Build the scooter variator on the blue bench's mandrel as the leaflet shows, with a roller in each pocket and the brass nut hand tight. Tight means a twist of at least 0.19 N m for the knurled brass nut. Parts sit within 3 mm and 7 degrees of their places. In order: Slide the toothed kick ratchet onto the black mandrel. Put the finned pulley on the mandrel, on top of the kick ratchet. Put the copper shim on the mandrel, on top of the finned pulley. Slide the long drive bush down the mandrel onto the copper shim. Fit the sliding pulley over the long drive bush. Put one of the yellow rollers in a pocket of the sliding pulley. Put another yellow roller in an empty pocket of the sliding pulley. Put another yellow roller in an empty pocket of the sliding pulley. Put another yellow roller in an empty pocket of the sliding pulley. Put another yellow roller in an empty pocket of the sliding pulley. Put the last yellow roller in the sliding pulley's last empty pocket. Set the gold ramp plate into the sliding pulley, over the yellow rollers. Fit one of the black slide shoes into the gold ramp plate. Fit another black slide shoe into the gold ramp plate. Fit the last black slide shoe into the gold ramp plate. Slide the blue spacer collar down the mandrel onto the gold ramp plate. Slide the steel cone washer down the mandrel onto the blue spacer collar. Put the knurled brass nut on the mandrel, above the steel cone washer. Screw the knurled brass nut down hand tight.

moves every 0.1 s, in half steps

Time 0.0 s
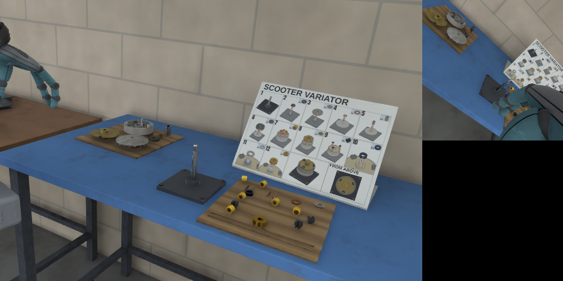C519 R422545406500600500564500577081t513490603i518589604m503590605e346506432

R502500501
R502506501
R502518501e500518500
R501538503e500536500
R501556503e500552500
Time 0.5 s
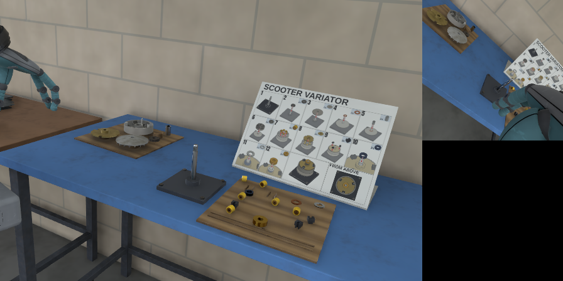C519 R422548406500600500564500577081t513490603i518589604m503590605e346508432

R501566503e500558500
R502566501e500560500
R502560501e500560500
R502544501e501558498
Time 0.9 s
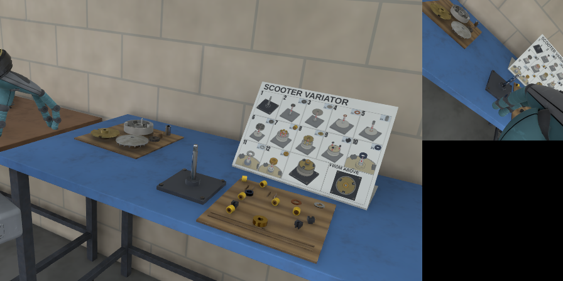C519 R421557406500600500564500577081t513490603i518589604m503590605e346516432

hold
hold
hold
hold
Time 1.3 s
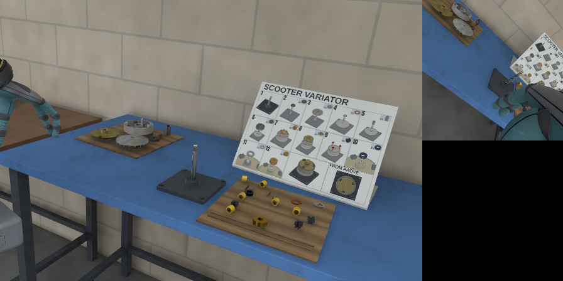C519 R421561406500600500564500577081t513490603i518589604m503590605e346521432

hold
B501498501
B505491505
R504502501 B511480511
B517468518
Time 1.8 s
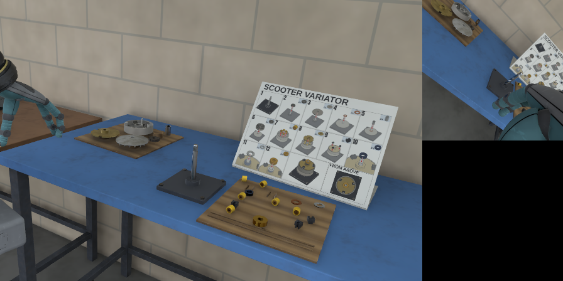C519 R423560407501600500563500577081t513490603i518589604m503590605e349521431

B523458524
B528449529
B532444532
B534440534
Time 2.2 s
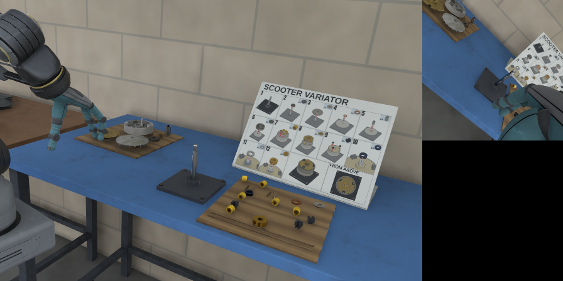C519 R447561408500600500557500582081t513490603i518589604m503590605e370521427

B534440534
B533443533
B530448530
B525456526
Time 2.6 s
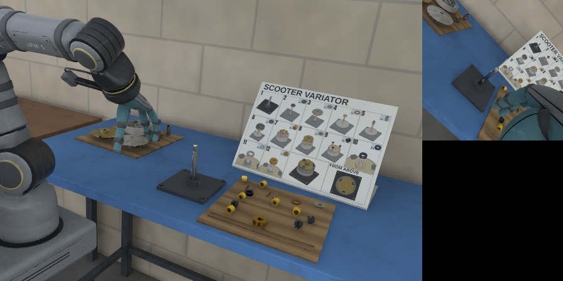C519 R474561413500600500549500587081t513490603i518589604m503590605e395521424

B518466520
B512478513
B506489506
hold
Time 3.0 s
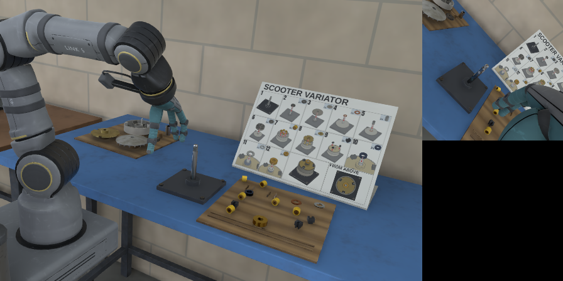C519 R486561416500600500546500589081t513490603i518589604m503590605e406521424

hold
hold
hold
hold
Ri499500500m500494500
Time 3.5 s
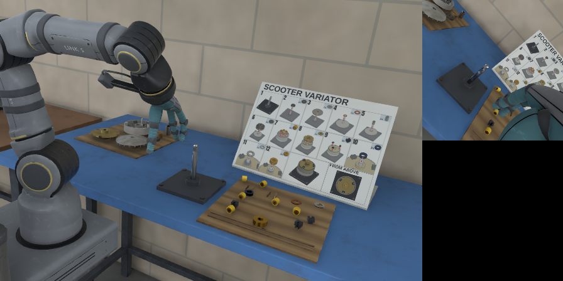C519 R485561416500600500546500589081t513490603i518589604m503590605e406521424

Ri497500500m500472495
Ri496500500m501453477
Ri496500500m502456463
Rm503475466
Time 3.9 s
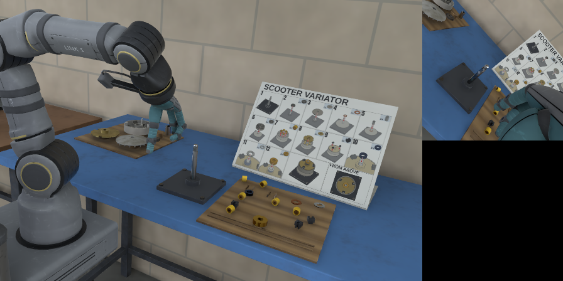C519 R485561416500600500546500589065t513490603i514589604m504545585e406521424

hold
Rm500498493
Rm500499495
hold
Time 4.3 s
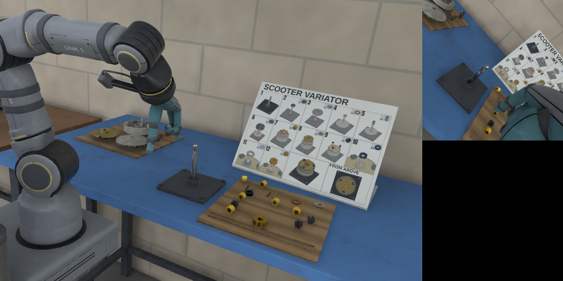C519 R485561416500600500546500589060t513489603i513588604m505537565e406521424

hold
Re506498513
Rt500501500i500499500
R498502520501504503500t500506501i500493501e499500523
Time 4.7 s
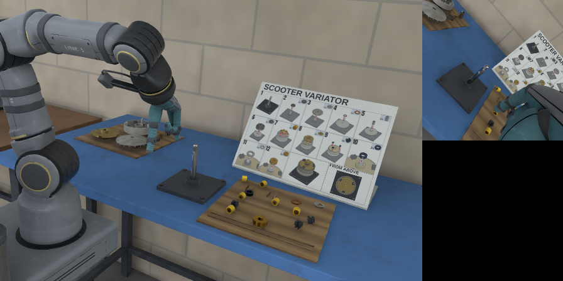C519 R485561416500600500546500589059t513490603i513587605m505536563e406521425

R495504547501508503500t500512501i500488501e480506521
R487506582503514505500t500515501i500490500e460512525
R484508613504520508500t500512500
R479510634507524511500t500505500i500501499
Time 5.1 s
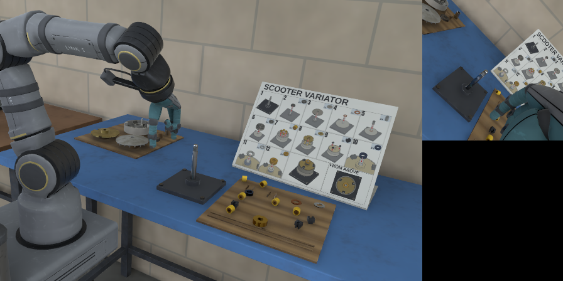C519 R484561425498600501550500586038t513504605i513574606m505536562e402523428

R477512644507528511500t500503500i500498500
R476516650510528509500t500506500i500496500e441530527
R476518650510528509500t499500500i500501500e447530533
R477522651510528509500t500501500i500499500e453530533
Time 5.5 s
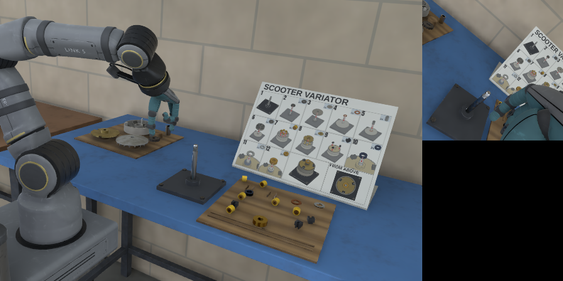C519 R480564447493600505562500578033t513509605i513572606m505536562e393527432

R477524651510528509500t500512499i500488499m500500498e458530537
R478528649512528508500t500499500i500498500m500501500e463528534
R476530648512530508500t500498500
R477534646512530508500m500500501
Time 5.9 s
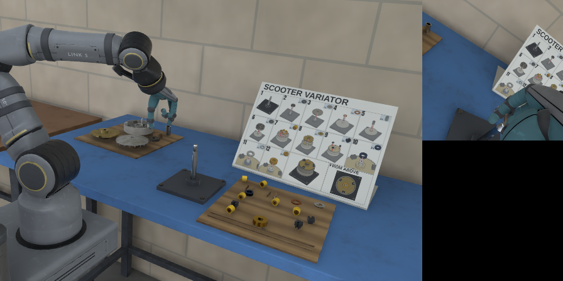C519 R476567469490599511573500568030t513510605i513569606m505537562e387531437

R477538646512528508500
R477540646513528506500e485518527
R477544646513528506500e487518532
R476546644513528506500e491520539
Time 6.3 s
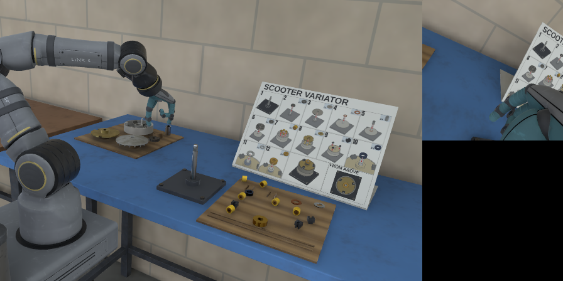C519 R473573491488598518582500557033t513508605i513571606m505537562e384533441

R476550644513528506500e496518545
R476554642515528505500e496522549
R476556642515528505500e498528558
R477560640515528505500e497536566
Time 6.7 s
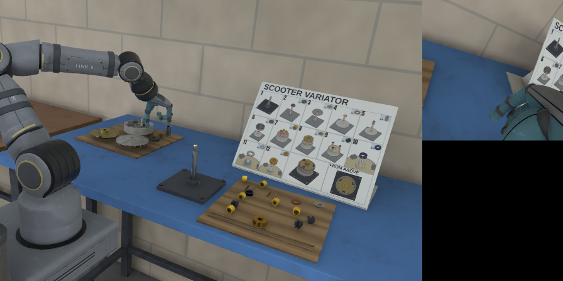C519 R469581512489596526590499544033t513508605i513571606m505537562e384537449

R477562640515528505500
R477564638514528503500
R476566637514528503500
R476568635514528503500
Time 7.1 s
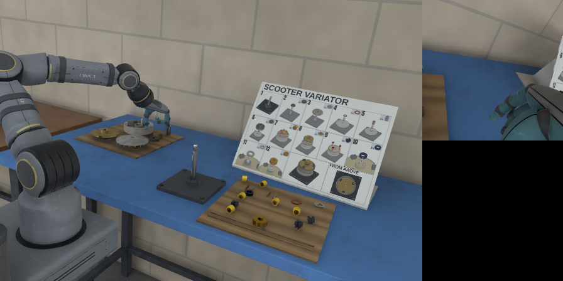C519 R466590533491594533595498530033t513508605i513571606m505537562e383544460

R477568633516526503500
R480562618514524503500
R484552598512520502500
R488536568
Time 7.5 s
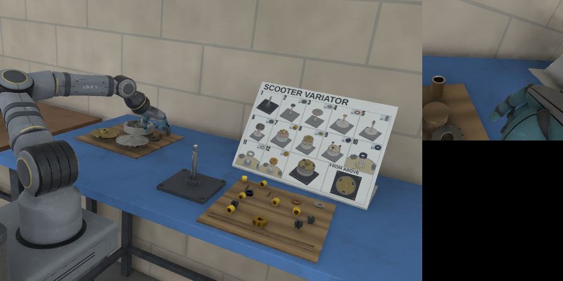C519 R463600552495592540599498517033t513508605i513571606m505537562e383556471

hold
R498508518
hold
hold
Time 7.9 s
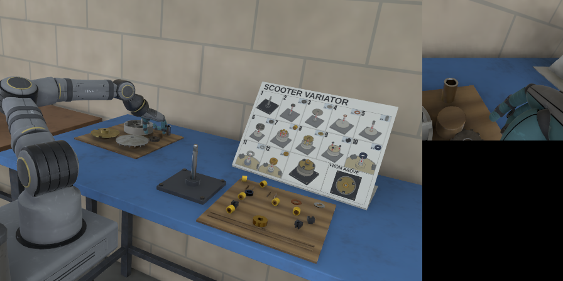C519 R462602557496591542599498514033t513508605i513571606m505537562e384560474

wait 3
R503498499
hold
hold
R501514504
R499532510
R497544516
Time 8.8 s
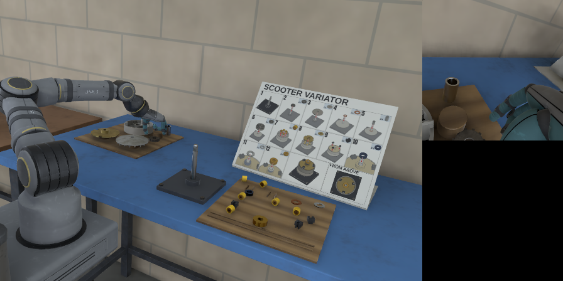C519 R462603557496591542599498514033t513508605i513571606m505537562e384561474

R498542518e508508509
R500530513
R502516507
hold
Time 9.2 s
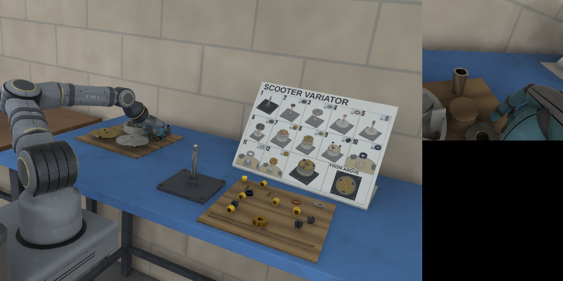C519 R461609559496591542599498514034t513508605i513571606m505537562e385562475

hold
hold
Rt500504500i500499500
Rt500506500i500496500
hold
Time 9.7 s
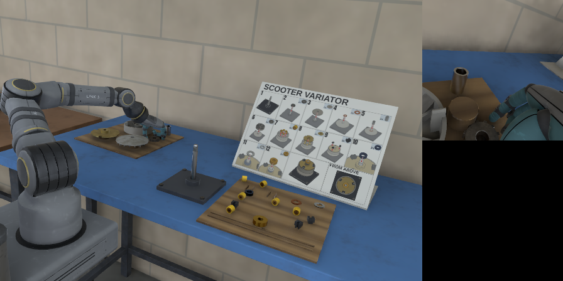C519 R461609559496591542599498514031t513509605i513569606m505537562e385561475

Ri500496500
R502502501500500500500t500505500i500495500
Ri500495500
Rt499504500i500494500
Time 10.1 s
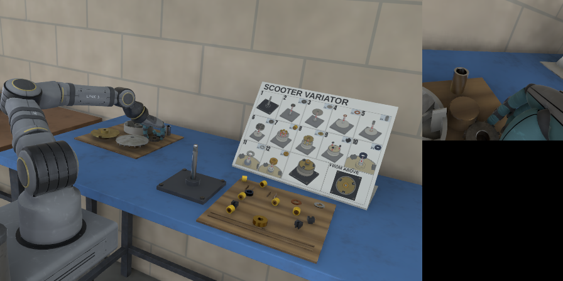C519 R461609559495591542599498514026t514512605i513563606m505537562e385561475

Rt499504500i500494500
Rt499505500i500494500
Ri500493500
Rt499503500i500495499
Rt500511498i501488497m500500498
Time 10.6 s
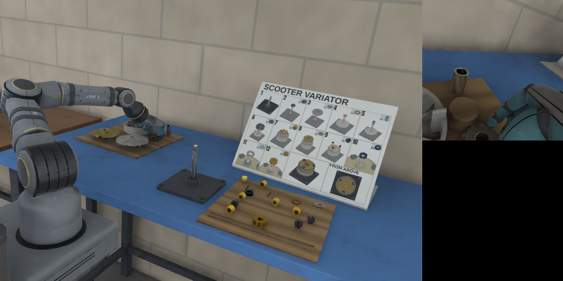C519 R461609559495591542599498514022t514513605i513559606m505536562e385561475

Rt500520496i502482494m500500497
Rt501523495i503480493
R503500497t500524494i503479493m500500497
R508484484500496500500t500523495m500500497
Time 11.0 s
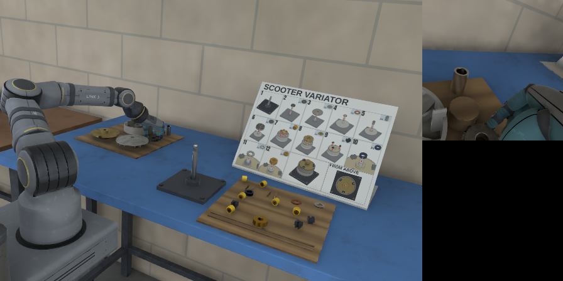C519 R461609559495591542599498514021t514513605i512557605m506537559e385561475

R516464463500492500500
R531444432502486501500t500519496i503482494m500500497
R546434406500478500500t501518496i503484495
R555432385500474500500t501520496i503482495m500500497
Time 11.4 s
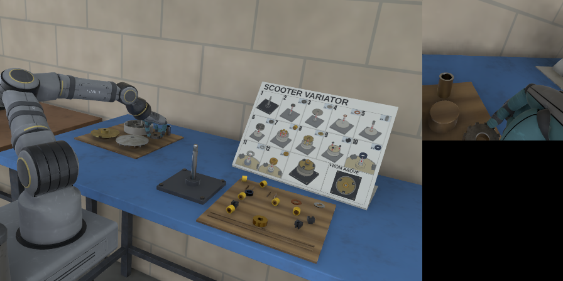C519 R464603552493590542598498520021t513514605i512557605m506537556e386552470

R562434375498470499500t502522495i504480494
R564438372498470499500t502523495i503479493m500501498e563382405
R564440372497468501500e571396401
R564444370497468501500m500501499e570414403
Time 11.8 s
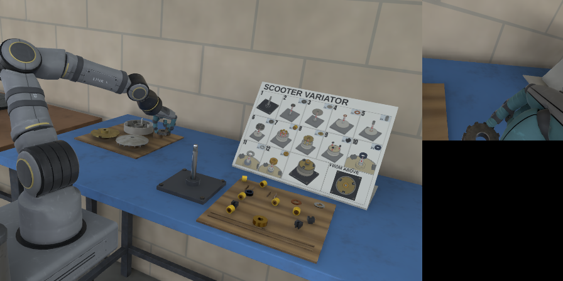C519 R472594536488590541594498533021t513514605i513557606m506537554e395534457

R564446370497468501500e566432408
R565450368499468502500e557450422
R565454368500468500500e550464439
R567456366500468500500e545474454
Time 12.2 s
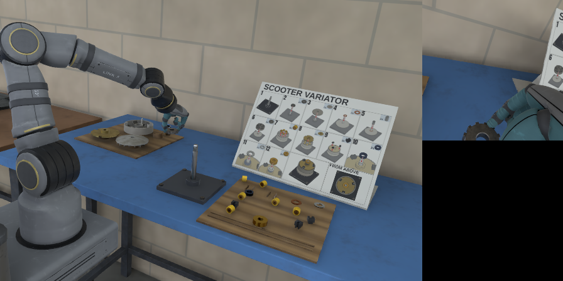C519 R482585514480591538587498550021t513514605i512557606m506538553e404524444

R567458366500468500500
R568460365498468499500
R567462362498468499500
R567462362498470499500
